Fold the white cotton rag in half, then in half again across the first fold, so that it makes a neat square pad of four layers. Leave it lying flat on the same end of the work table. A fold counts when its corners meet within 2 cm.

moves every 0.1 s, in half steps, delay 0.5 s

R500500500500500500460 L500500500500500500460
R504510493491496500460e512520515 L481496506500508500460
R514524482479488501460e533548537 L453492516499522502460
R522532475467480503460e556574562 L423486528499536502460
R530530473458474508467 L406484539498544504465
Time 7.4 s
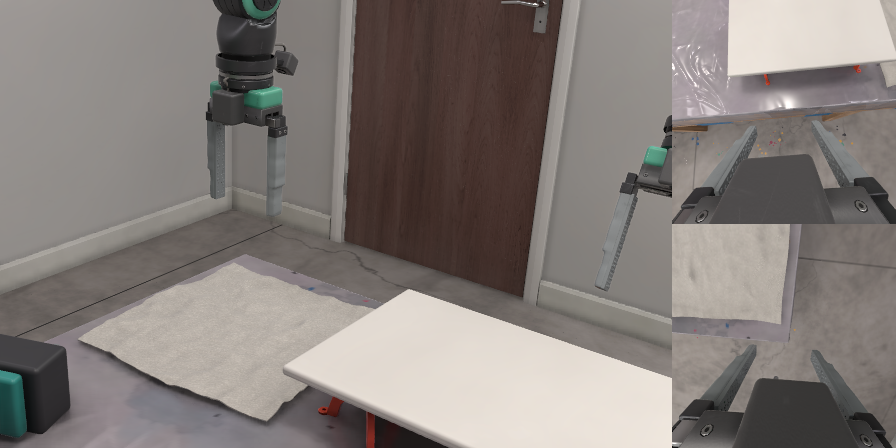C521 R477590501500600500420500559080e509486530 L581590442472588461419500559080e631511511

R534520473454472510500 L400480545498548504500
R537506476454472515500 L399480552498550504500
R541490481455472517500 L402480555498550504500
R544474484456472520500 L404478559497550505500
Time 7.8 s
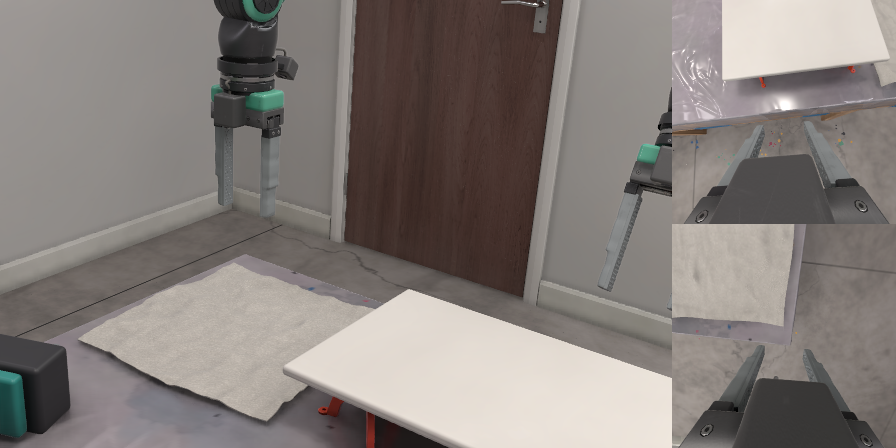C521 R478592499500600495418503557049e510488532 L577589443470588463422500563050e631511510

R547458488455472522500 L407478562499548506500
R548444491456474525500 L412476567499548506500
R548434493457474527500 L416476567499546506500
R548426498460476529500 L422476568497544505500
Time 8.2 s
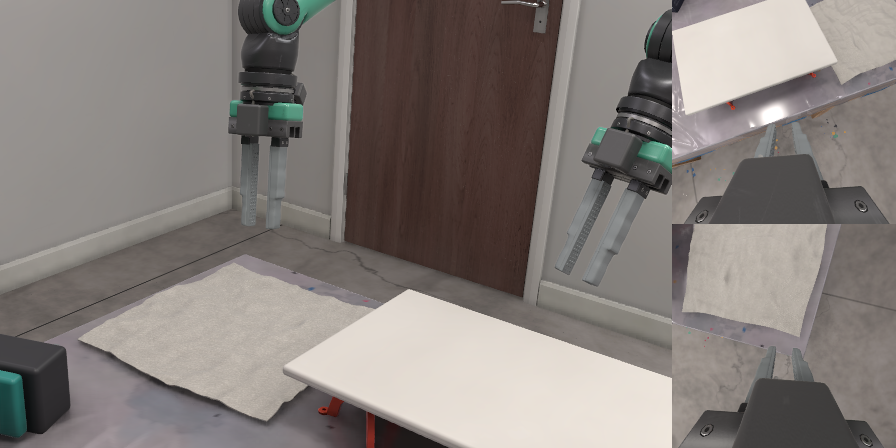C521 R483595495498596473410510543023e521500543 L563586449460587470440500580022e628511507

R538436500469482525500 L440480555497534505500
R525454499 L463488537
L482494518
hold
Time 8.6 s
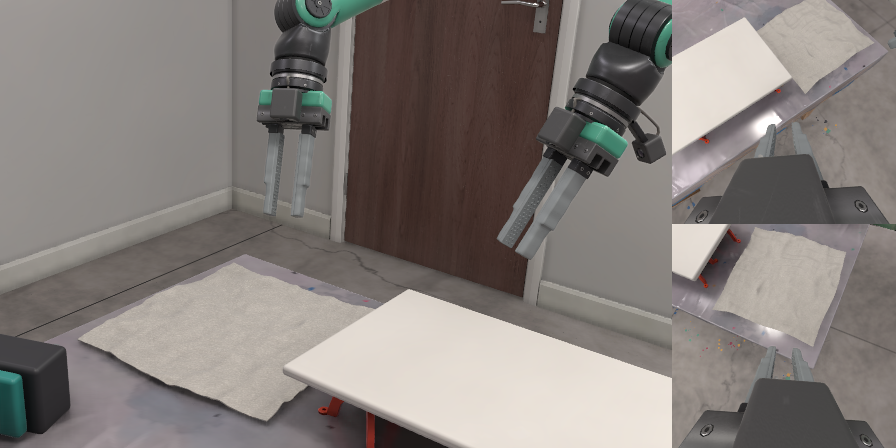C521 R490590494493587451404508528023e535508556 L549583458452585480462500592022e625510505

L497500501502502501500
L500500500
hold
hold
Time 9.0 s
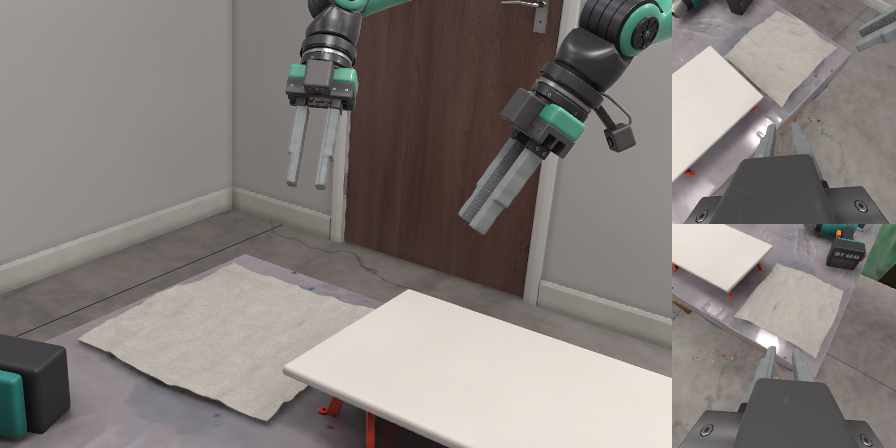C521 R496581494488577438402500518023e547511566 L540580466447584488478501598022e622510504

hold
B504496500
B514488500
B526476500
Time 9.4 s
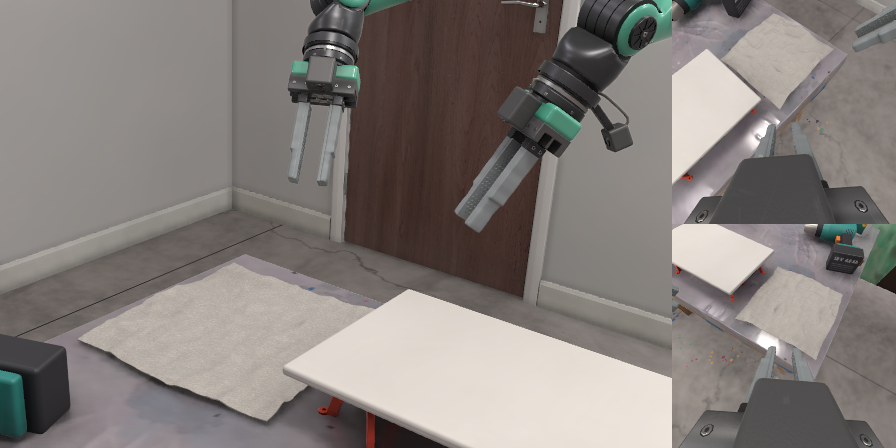C521 R496580494488577437402500518023e548511567 L539580467447584489479500598022e621510504

B534468499
B535467499
B529474499
B515485500
hold
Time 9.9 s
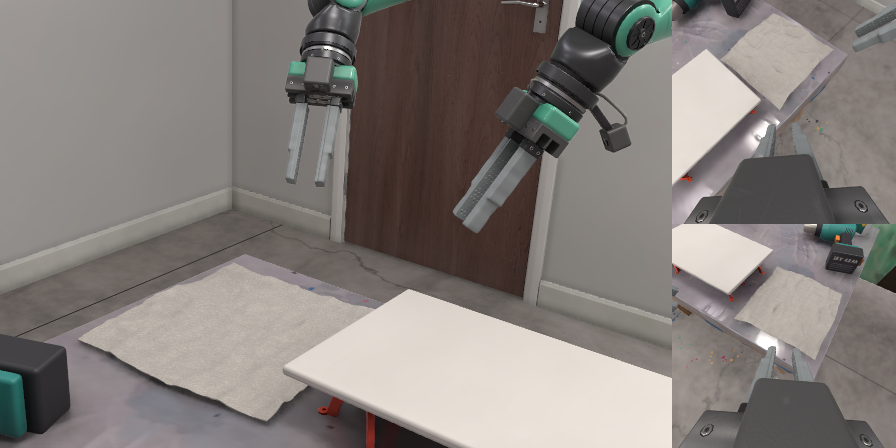C521 R494580493488577437402500518023e546511567 L537580466447584489479500598022e619510503

hold
hold
hold
hold
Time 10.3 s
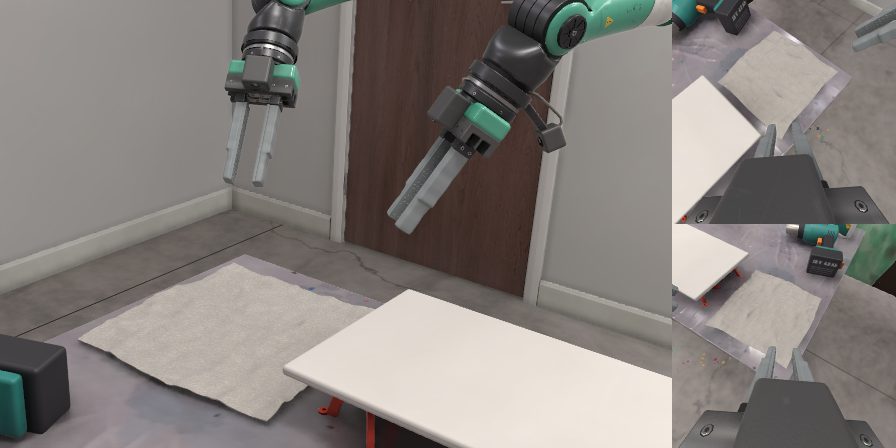C521 R476580490488577437402500518023e528511563 L519580463447584489480500598022e602510500

hold
hold
R500506500 L500506500
R500518500e500518500 L500518500e500518500
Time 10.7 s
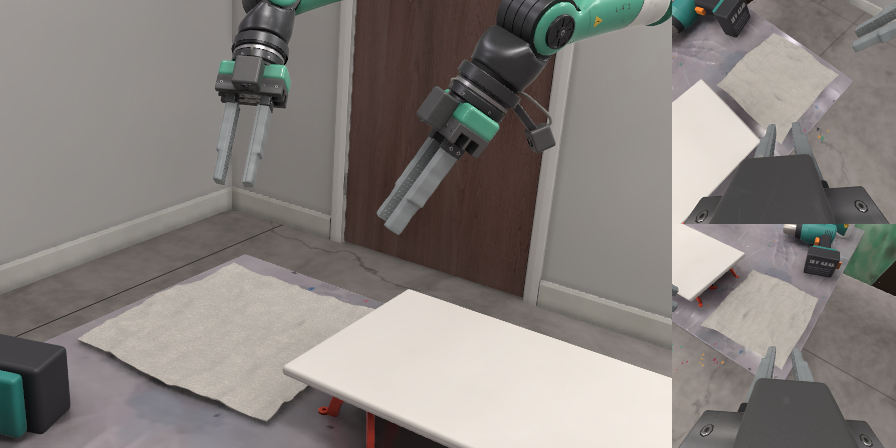C521 R475580490488577437402500518023e527511563 L518580463447584489480500598022e600510500

R500538500e500536500 L500538500e500536500
R500558500e498552499 L500558500e498552499
R500566500e496558498 L500566500e498558499
R500568500e496560498 L500566500e498558499
R500564500e498560499 L500564500e498560499
R500560500e500560500 L500560500e500560500
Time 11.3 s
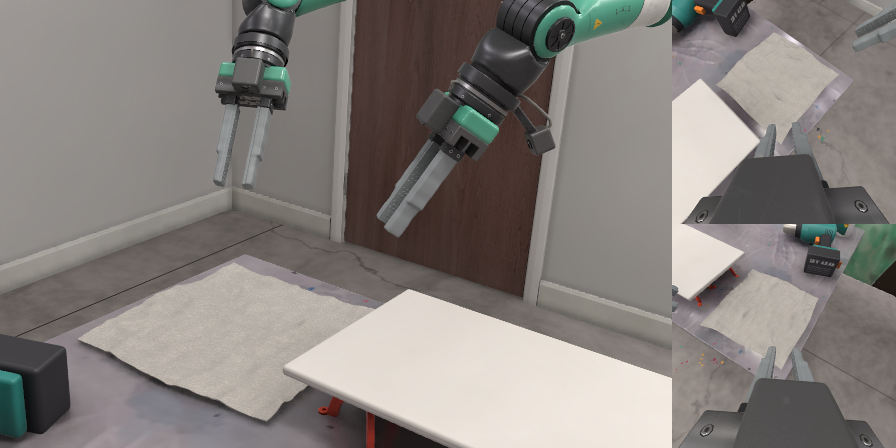C521 R475581490488577437402500518023e527511563 L518581463447584489480500598022e600510500

R500558500e500560500 L500560500e500560500
R500554500e502560501 L500554500e502560501
R500544500e505558503 L500544500e504558502
R500528500 L500528500
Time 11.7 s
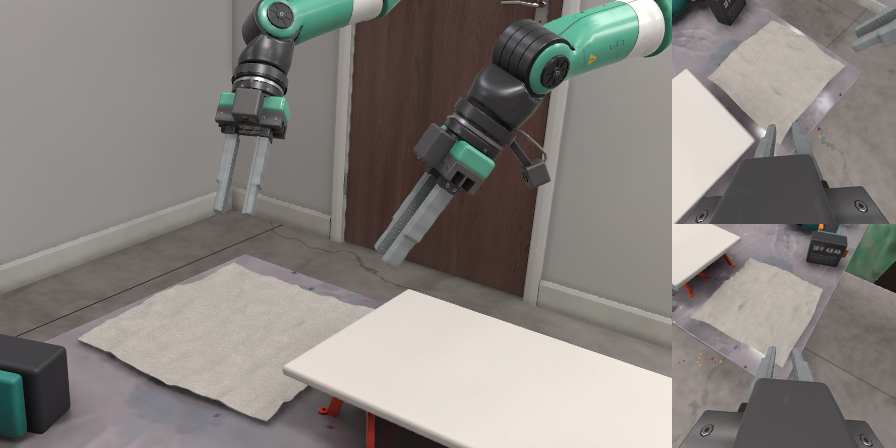C521 R475591490488577437402500518023e526519563 L518591463447584489480500598022e600518500

hold
hold
hold
hold
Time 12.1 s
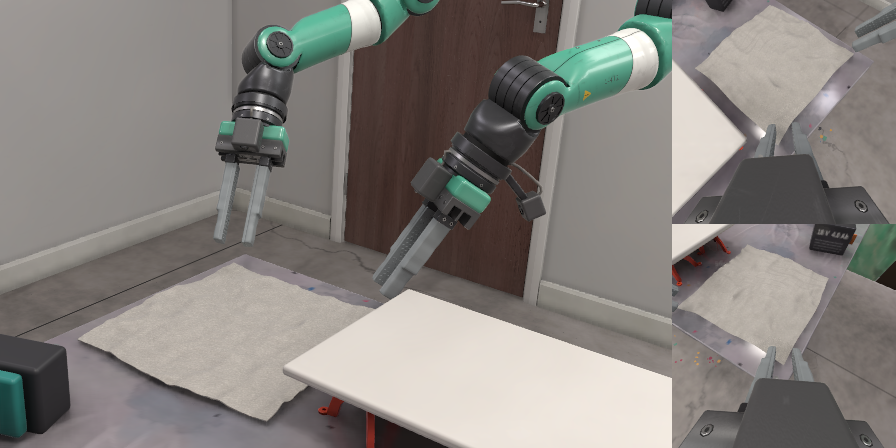C521 R475600490488577437402500518023e526528563 L518600463447584489480500598022e600527500

hold
hold
R501502498 L502502496
R502504496 L503504495
R502506496 L505506491
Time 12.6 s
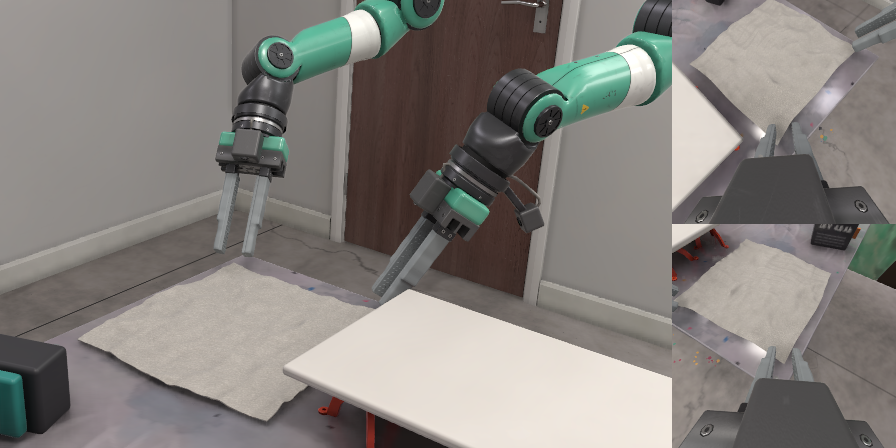C521 R475602490488577437402500518023e527533563 L518602463447584489480500598022e600532500

R502508496 L505506491
R502508496 L505506489
R503506495 L505506489
R503506495 L505508489
R503506495 L505508489
R502510496 L504510493
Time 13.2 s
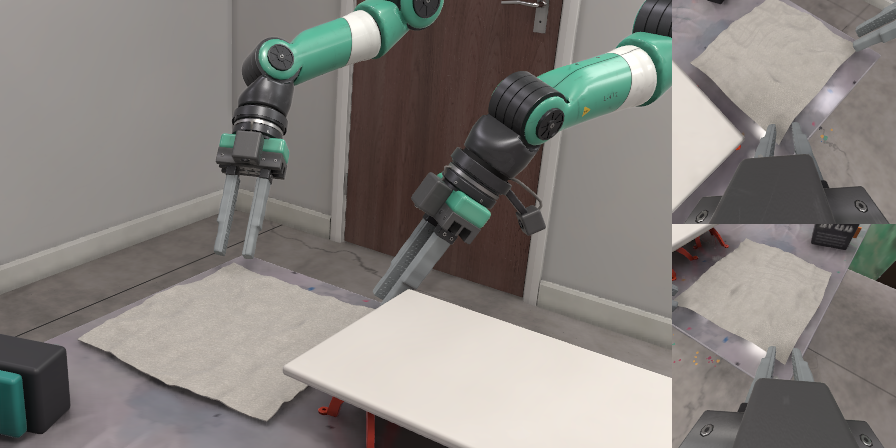C521 R475603489488577437402500518023e527533563 L518603462447584489480500598022e600532500

R501512498 L502512496
R500516500 L501514498
R500516500 L500516500
R502518501 L500516500
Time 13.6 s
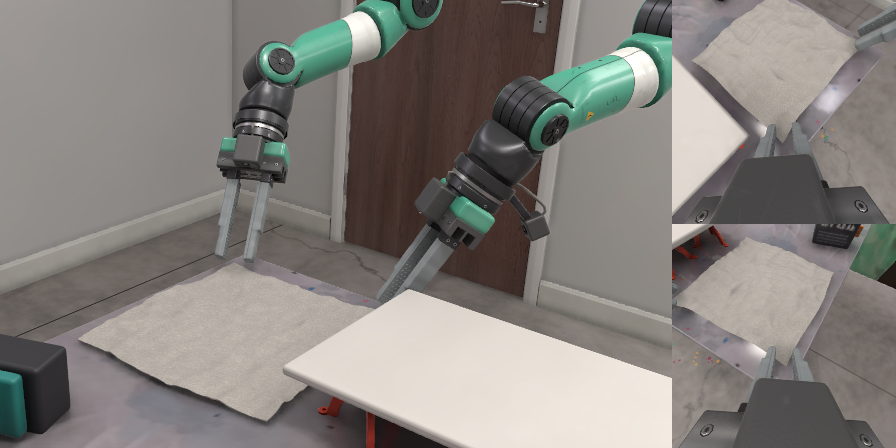C521 R475604489488577437402500518023e526533563 L519604460447584489480500598022e600532499

R500516500 L500516500
R499516502 L500518500
R502500501 L502500501
hold
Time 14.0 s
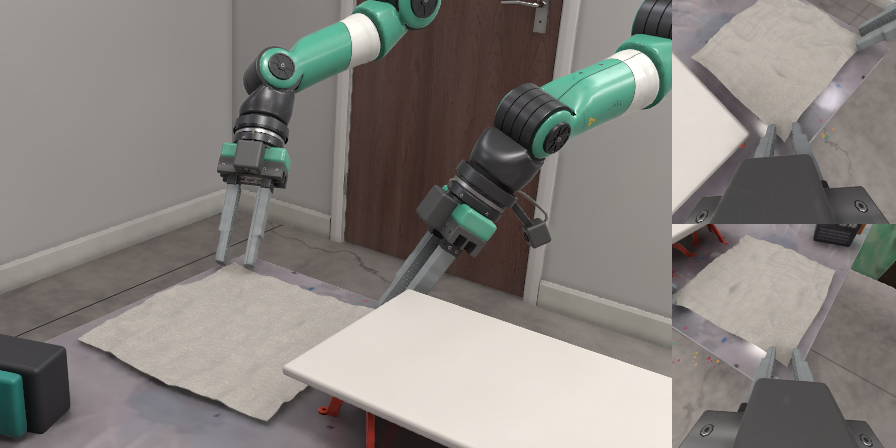C521 R475605488488577437402500518023e526533562 L519606460447584489480500598022e599532499

hold
hold
hold
hold
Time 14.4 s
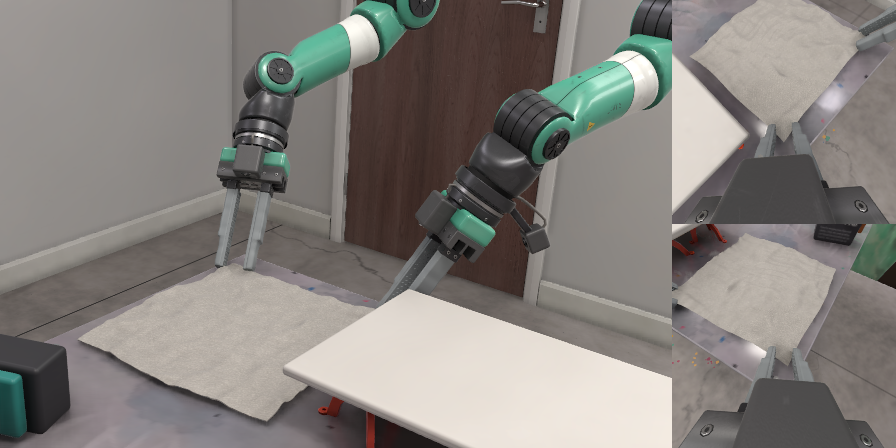C521 R475606488488576436402500518023e525533562 L519607459446583489480500598022e599532498

R501502503 L502502501
R501504503 L502504501
R500504500 L500504500
R501504498500500500490 L499504502500500500491
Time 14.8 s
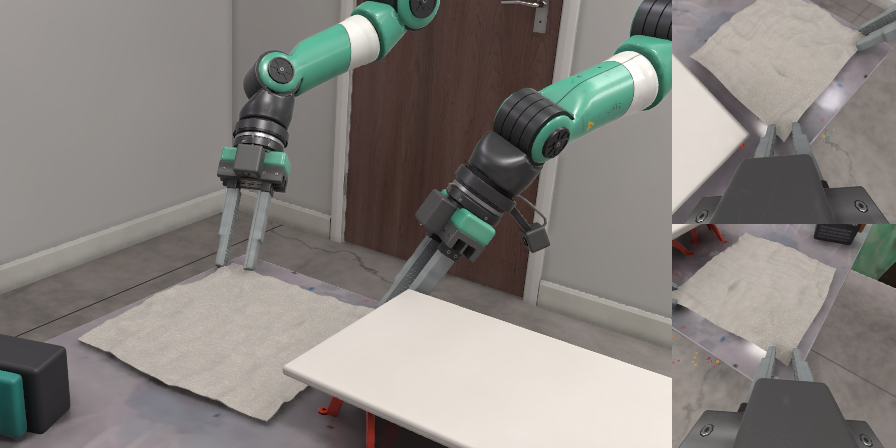C521 R475606488488577437402500518023e525533562 L519606460447584489480500598022e599532498

L497504501
R500504496500500500490 L497504501500500500478
R499504497500500500493 L496504500
R500504496500500500493
R500504496502500501493 L497504501
R500504496 L496504500
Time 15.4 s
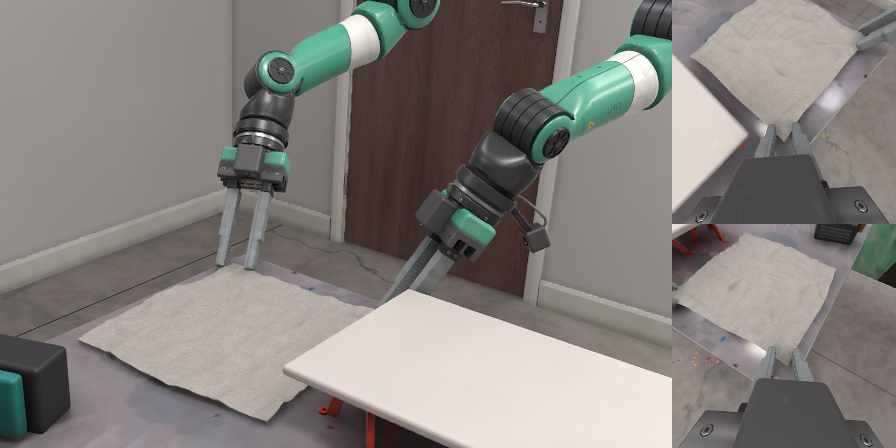C521 R475606488488577437402500518020e525533562 L519606460446584489480500598022e599532498

R503504495502500501495 L496504503
R503502495 L496502503
R505498496 L496498503
R504490497 L498490504
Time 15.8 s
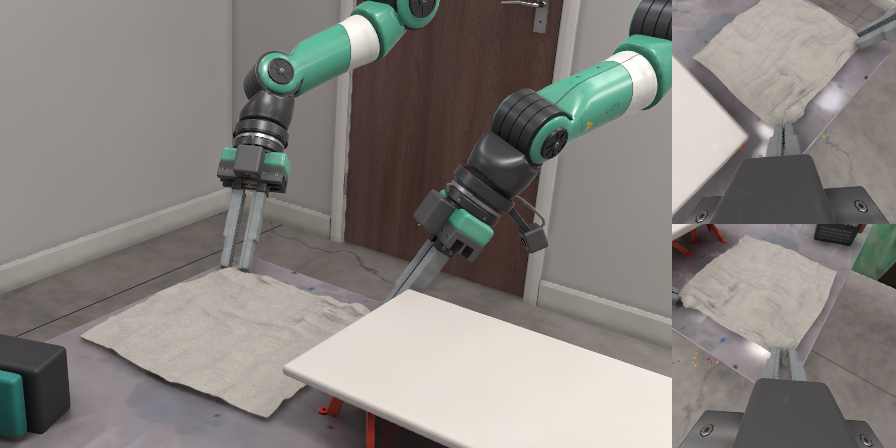C521 R475606488488576436402500518004e525533562 L519606459446584489480500598002e598532498

R503476499 L498476504
R500464500 L499466502
R500468500 L500468500
hold
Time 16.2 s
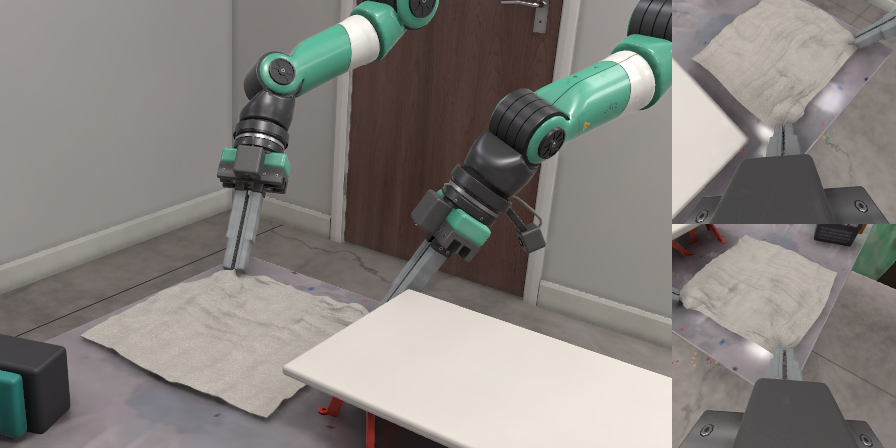C521 R475606487488577437402499518003e525533562 L518606459446584489480500598002e598532498

hold
hold
hold
hold
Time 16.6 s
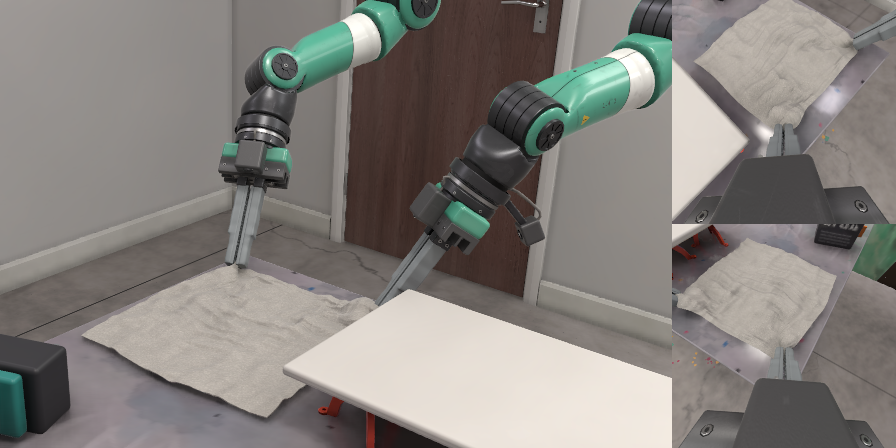C521 R476604487488577437402499518002e526533562 L518604460447584489480500598002e598532498

R506472510498508499500 L504472509499496506500
R514444521498518499500 L510444516497492514500
R525414535493528501500 L518414525495488522500
R533396544488536501500 L524396532493486528500
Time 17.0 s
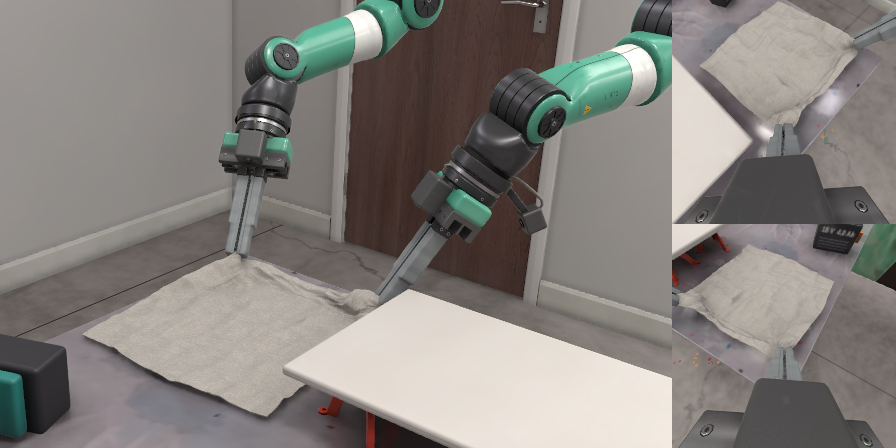C521 R476601487488577437402499518002e527533563 L518601460447584489480500598002e599532499

R540382554482536504500 L530380542491484531500
R545374561479530505500 L538374553491484531500
R545386561481524506500 L540384557493486528500
R541402555486518506500 L538402553495490522500
R536418548490516506500 L534418547496492516500
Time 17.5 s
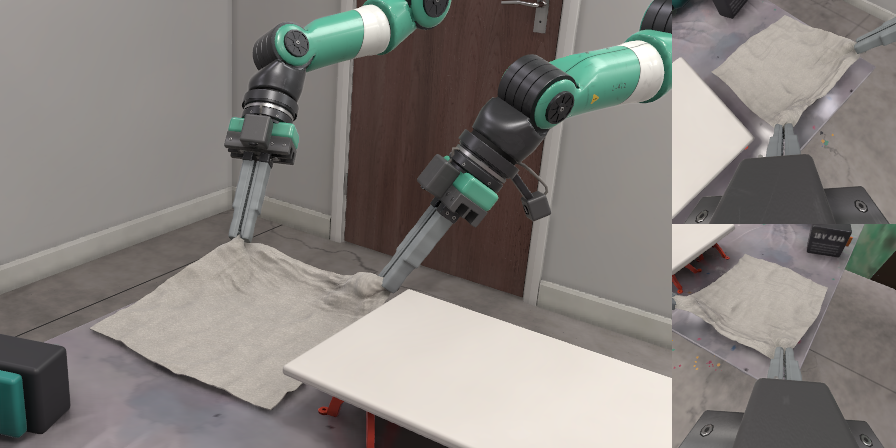C521 R477595489484576437403500525002e531533567 L519595461443581486477500597002e604533502

R533422544491514504500 L532424543495494513500
R533410544490512506500 L533410546494494517500
R532404543488510505500 L532404543493496519500
R522440532494506504500 L522438532495498513500
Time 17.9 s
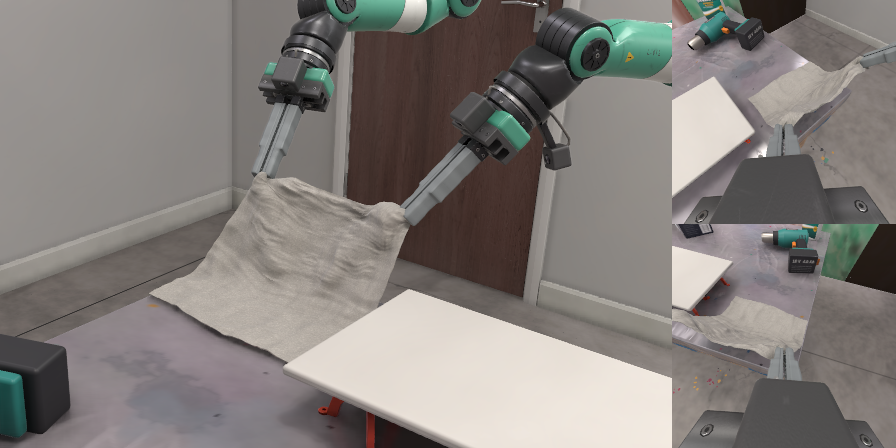C521 R484576499471570435409501542002e547528582 L524576469432570477468500595002e622531512

R506490510500504500500 L506490510501498503500
R477524470500502500500 L476524472
R451534434499500502500 L449532433
R426530403496500503500 L427530402500500500500
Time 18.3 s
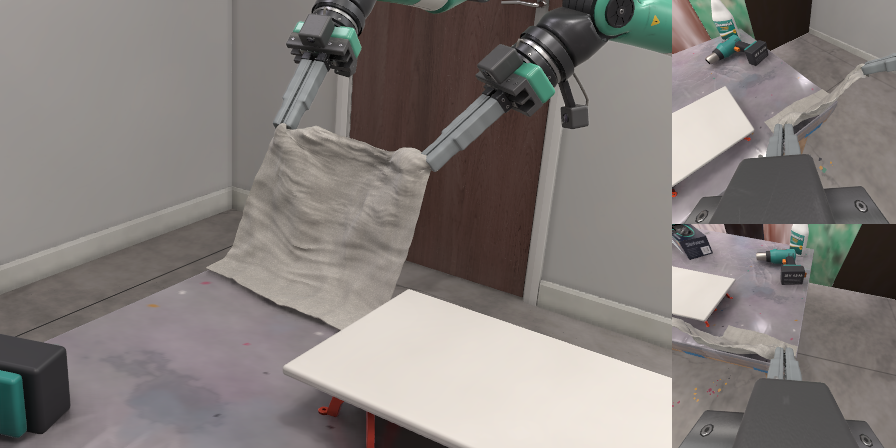C521 R488565505465566434412500547002e553525589 L529565475429565473465500594002e630530513

R416526387494500504500 L417526385
R422526394497500501500 L423526393
R432526409 L433526407499500497500
R443526423 L445526422500500496500
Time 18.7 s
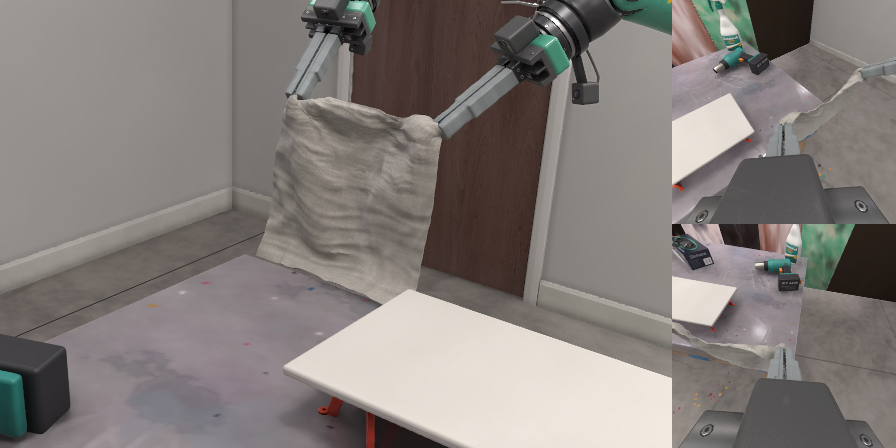C521 R491559508462564433413501550002e556522593 L531559479426561472464500593002e634528513

R446528430504500497500 L449528429501500494500
R442538421509500496500 L442538421503500490500
R432552409513500493500 L432552409506498485500
R427564402519500489500 L427564402508498480500
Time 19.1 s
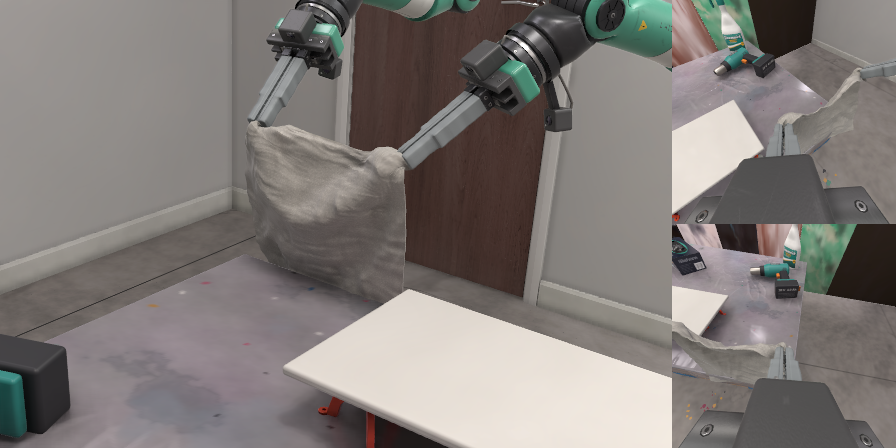C521 R479564493461562432413500550002e543530581 L519564464426561472464500593002e618532511

R430570405523500487500 L430570405511498474500
R447566428522496489500 L447566428510500472500
R467558458518492491500 L470558458509502473500
R505546507509482496500 L506546505506504483500
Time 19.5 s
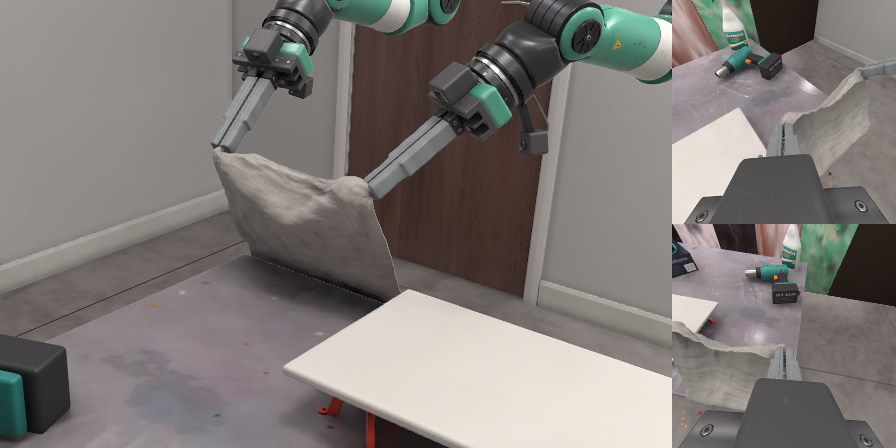C521 R471568481462563433413501550002e533533570 L511568452427563472465500594002e606533503

R537536551501474498500 L540536550503506495500
R557534577496468500500 L557534577500508500500
R562536584495464502500 L562538584500510500500
R555538573495466502500 L555538573501512498500
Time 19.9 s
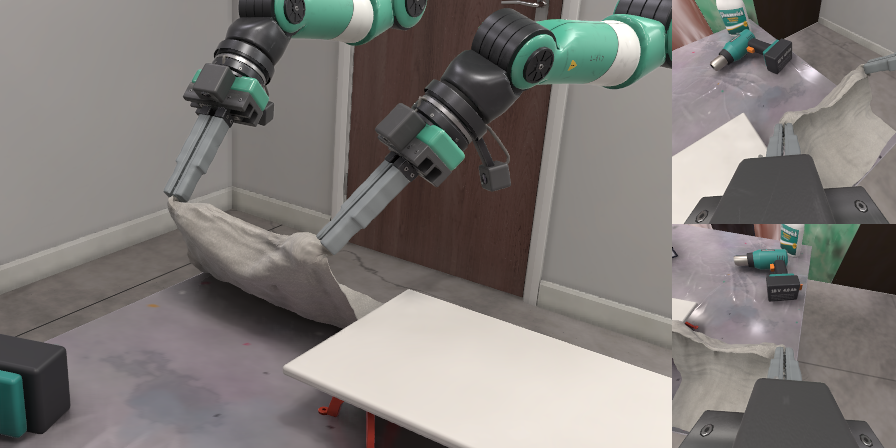C521 R461578467466572439413500549002e519531552 L501578437435572475464500593002e589528490

R546536560495470502500 L546536560502514496500
R533526542 L533526542
R519516523497488501500
hold
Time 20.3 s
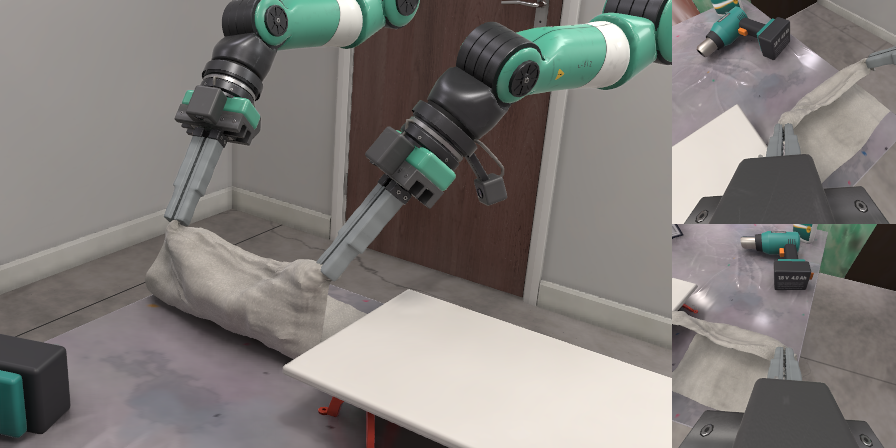C521 R463585470474574438408500540002e519531554 L503585441440577479466500594002e589529490

L501502503
hold
R500500500
hold
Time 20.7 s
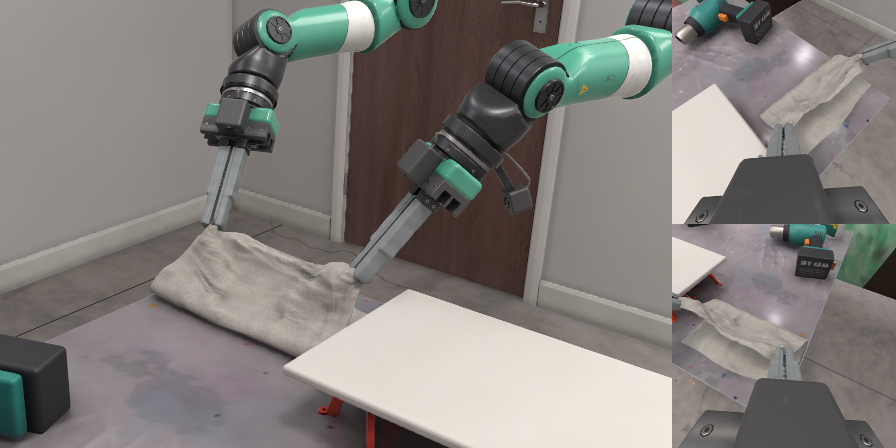C521 R470590480484572433403501524002e525533561 L511590451439577483472500596002e597531496

R499502502 L501502503
R502514510503498499500 L505516512500502496500
R503530520505496498500 L510530523502506492500
R507542526508494497500 L514542530502508488500
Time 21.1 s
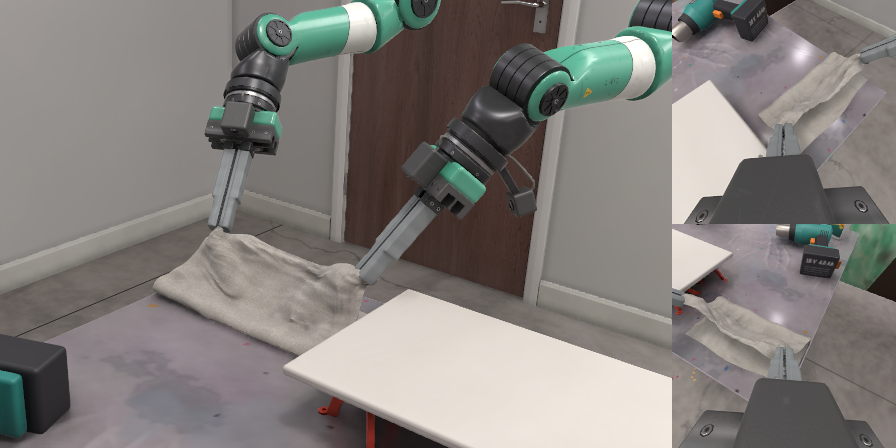C521 R471591481485572432402501522002e525533562 L512591452439578484473500596002e598532497

R506546528510494498500 L515548532503508486500
R506546523510494498500 L511548526503508486500
R503546520509496500500 L510546521502508488500
R502542514 L508542515502506492500
R501538512 L507538513
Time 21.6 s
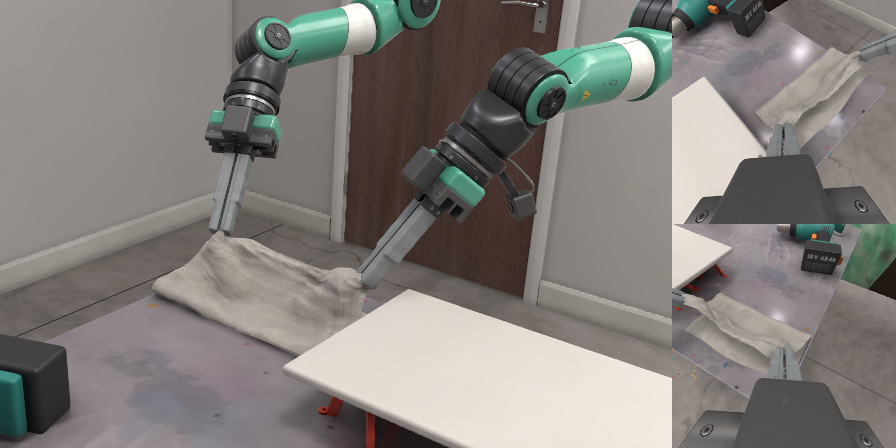C521 R472593483486573433402501521002e525533562 L512593454441579485475500597002e598532497

R503528508 L506528510
R504516506500500500520 L504516509501500498520
R504508506 L504506506
R505500507 L505498507
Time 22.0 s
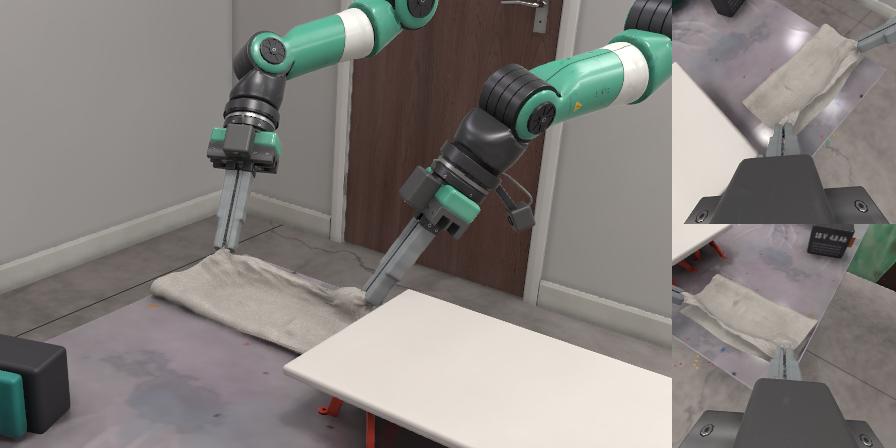C521 R473601487489576436402500518002e524533561 L514601458446583488479500598002e596531497

R505480512497502501500 L509480505499498502500
R504460513495504502508 L515458506498498504500
R504446506493508501500 L528440507497494510500
R504446497496514500500 L541432512496490516500
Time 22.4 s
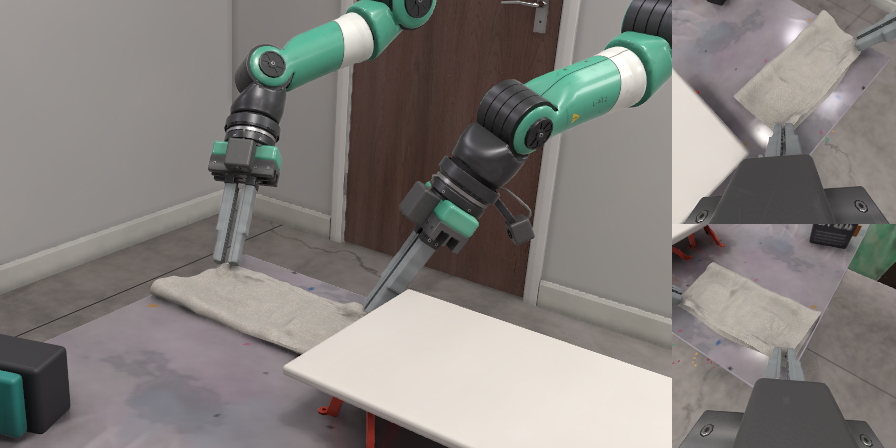C521 R473604488489576437402500518014e524533561 L515604460447584489480500598010e596531497

R505458473504518497500 L566430520496490521500
R507474452511524497500 L590432526495490522538
R506488440513528496500 L604442520495488518500
R507500438508532497500 L607454506496486516500
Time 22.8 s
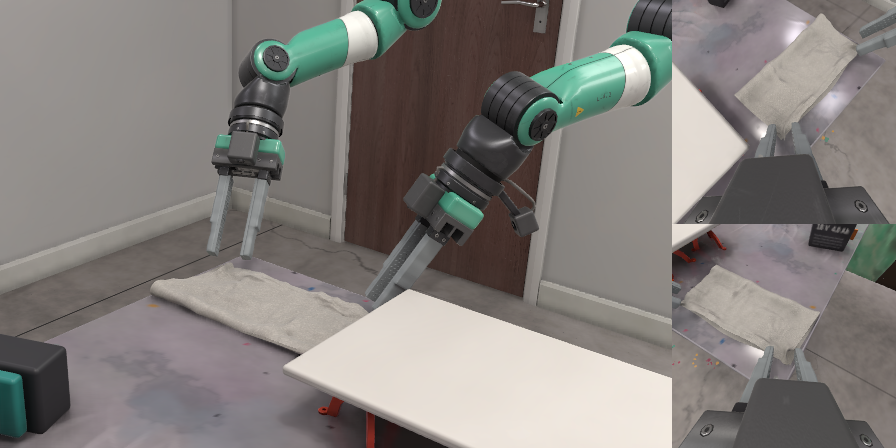C521 R473600490487575435402500520030e527533564 L517600461446583488479500598022e600532499

R508510446505534498500 L607468488495484513500
R510516451500532500500 L603480474495486513500
R508518459500528500500 L591486472494488515500
R506514467498522499500 L572492474494490515500
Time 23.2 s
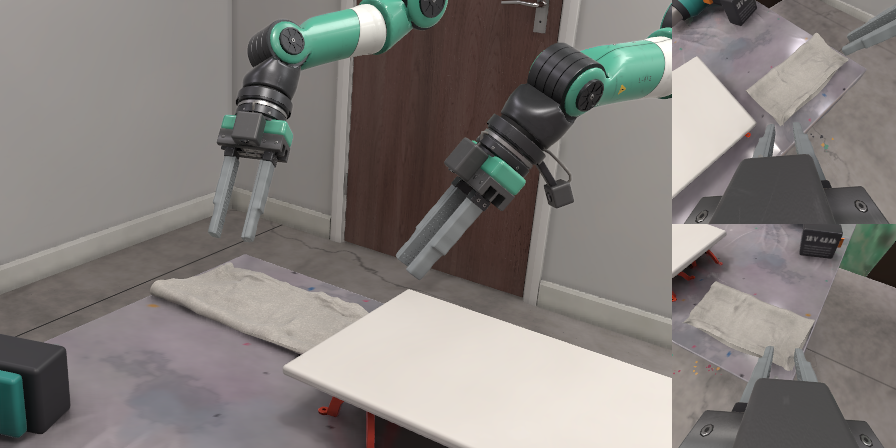C521 R474595484482578440405501530030e527533563 L528590464439577483473500596040e614533510

R504508479500516500500 L547494484
L525498490
R502502496500504500500
hold
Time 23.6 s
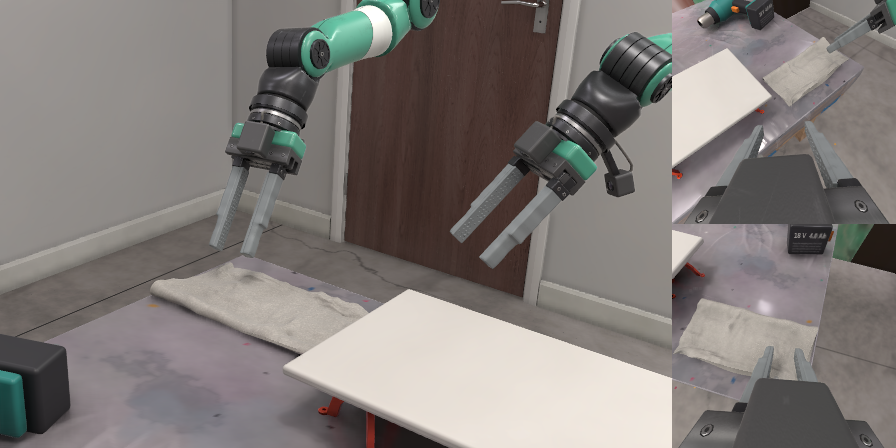C521 R475597478473579445410500544030e526533560 L542586462435573478467500594060e622531519

hold
R500500500
R500504500
R500518500500498500500
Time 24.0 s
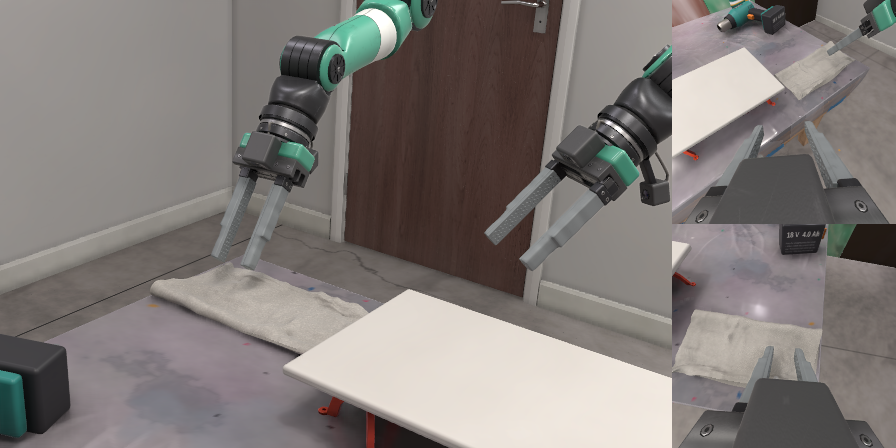C521 R476598474469579447414500551030e525532558 L550585460432569474464500593060e621529527

R499536502
R499542502
R499538502
R494528504
R487522507
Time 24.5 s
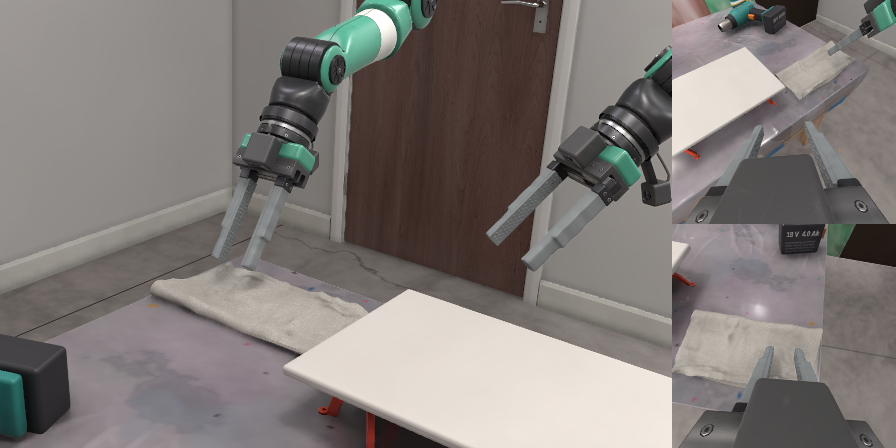C521 R476599474469579447414500551030e525532558 L550585460432569474464500593060e621529527

R477514513500502500500
R471508517500504500500
R465502520
R464500522500506500500
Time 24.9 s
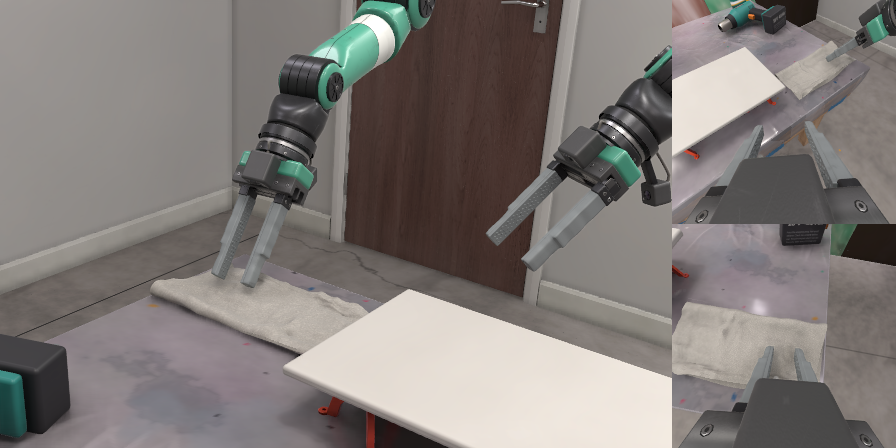C521 R476605474469579447414500551030e523532556 L550585460432569474464500593060e621529527

R469484520
R477470518501504498516
R482462518495508488500
R481466519489514478500
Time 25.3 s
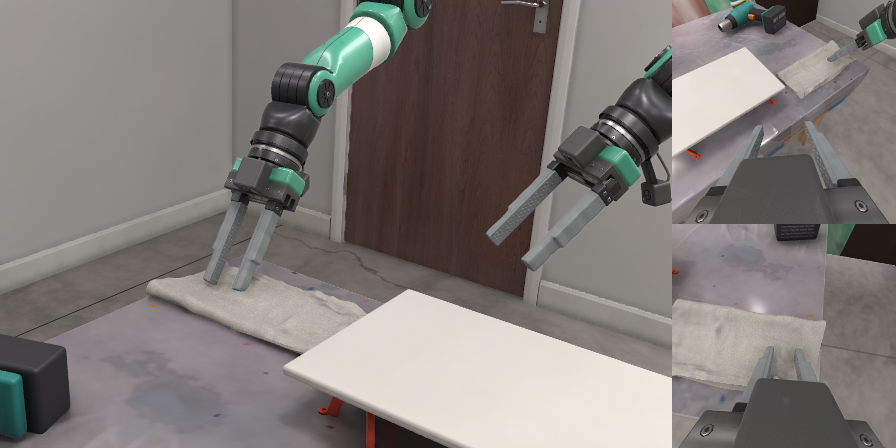C521 R473606476469579447414501552030e523532555 L550585459432569474464500593060e621529527

R478472520482520470500
R477476522479522467500
R477478522477522466500
R477482522475522465500
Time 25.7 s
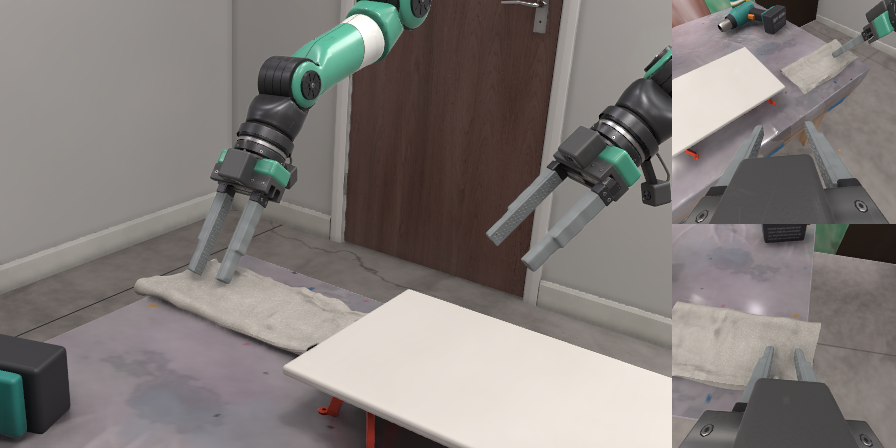C521 R468604479468579448415501553033e522532556 L550585460432569474464500593060e621529527

R478488520474522464500
R479496519474524464500
R482502518473524466500
R483506516472522467500
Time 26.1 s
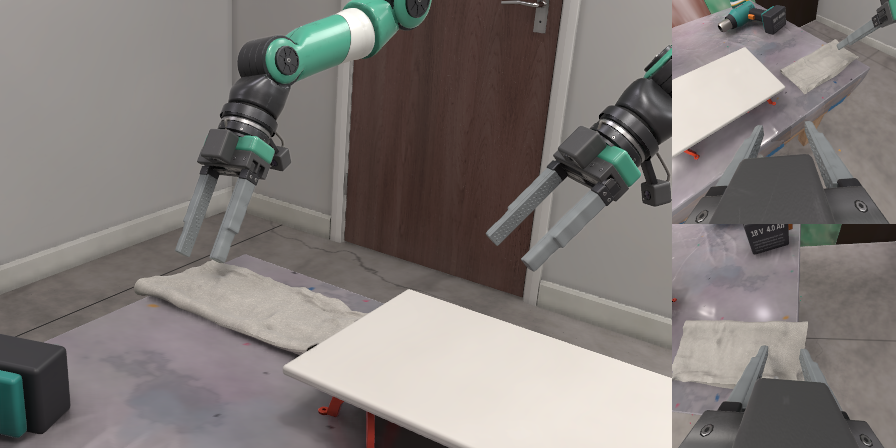C521 R465600482474579444422518560046e522532558 L550585459432569474464500593060e621529527

R485506517471522469500
R483506516469522468500
R483506516470522471500
R483506516471520474500
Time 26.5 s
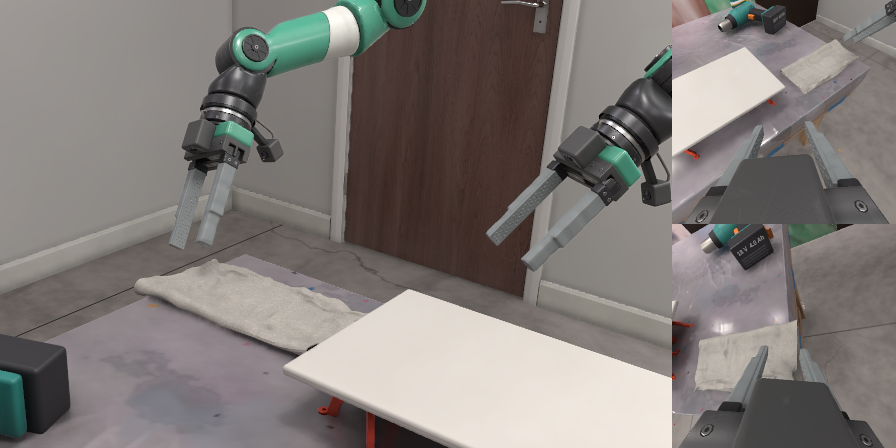C521 R462598485482575436435540565046e520532558 L550585460432569474464500593060e621529527

R487504511479514480500
hold
hold
R499500502498502499500
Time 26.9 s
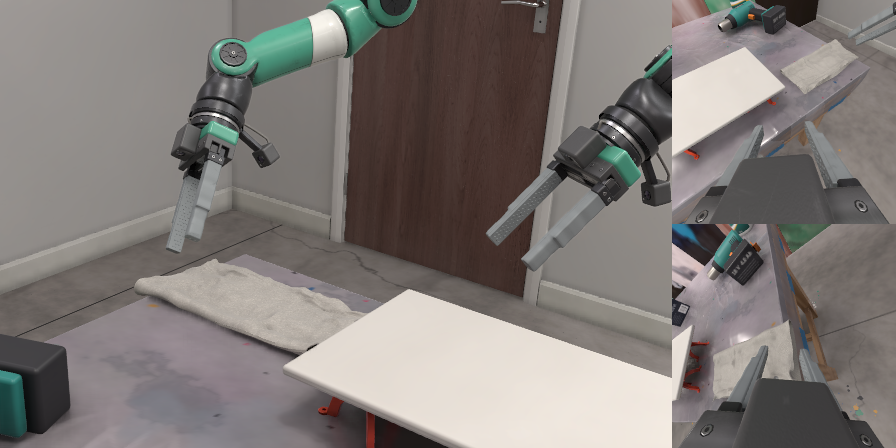C521 R460599487486567427451559564046e517532558 L550585460432569474464500593060e621529527

hold
hold
R505522496500500500500
R508542488501498498500
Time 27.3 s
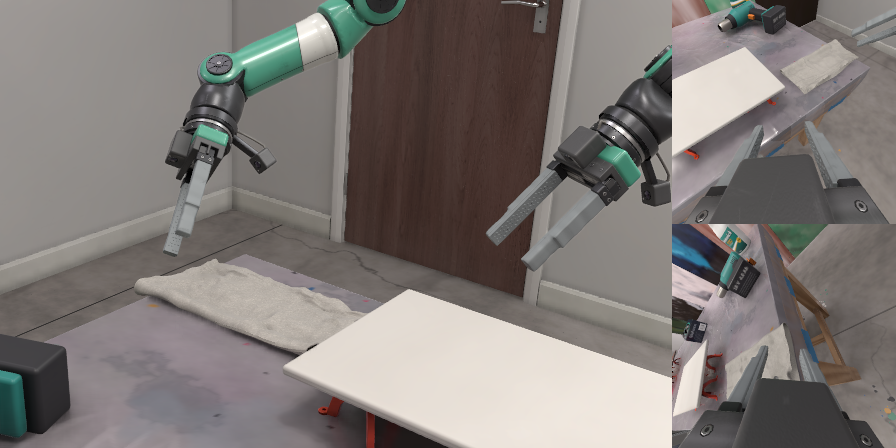C521 R458599489487560421463571560046e513531558 L550585460432569474464500593060e621529527

R514550482
R518544478
R521530477503498499500
R524516476
